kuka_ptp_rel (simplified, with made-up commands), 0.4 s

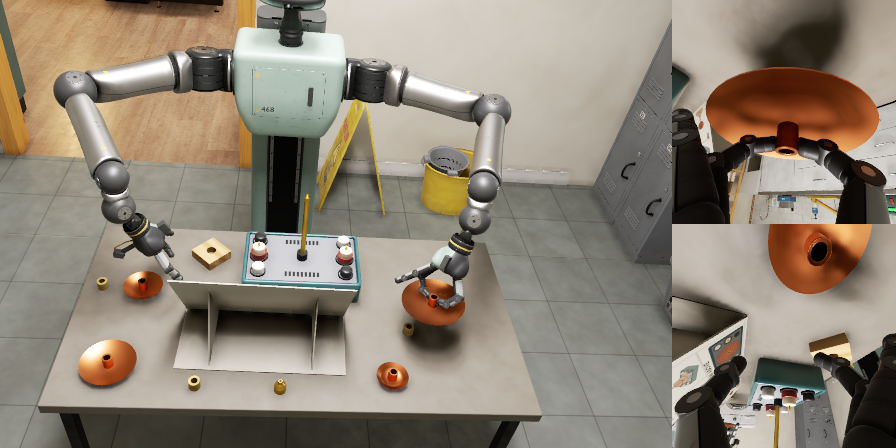R joints 99 60 -114 98 -62 28 -72, 489 -279 108, -12 45 -88, -93 -35 -5, 77, tips 0 -53 145, 23 103 129, 0 41 143, -23 103 129. L joints 98 68 -109 90 -50 13 -18, 620 382 144, 37 -35 -86, 70 72 1, 17, tips 0 21 128, 23 -99 133, 0 -13 131, -23 -95 136. Torso joints 690. Base. Camera 1627 -4 1245, -76 9 -65, 4 99 9

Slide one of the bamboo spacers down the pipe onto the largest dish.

R: PTP_REL {A1 0.06, A2 3.50, A3 -4.52, A4 -16.32, A5 -6.62, A6 8.86, A7 -16.17}
R: GRIP(62.8)
R: SET_thumb({thumb_x 0.0, thumb_y 5.1, thumb_z -2.6})
R: SET_middle({middle_x 0.0, middle_y -4.9, middle_z -2.7})
L: PTP_REL {A1 5.46, A2 1.75, A3 4.80, A4 15.20, A5 -8.40, A6 0.52, A7 1.63}
L: GRIP(2.1)
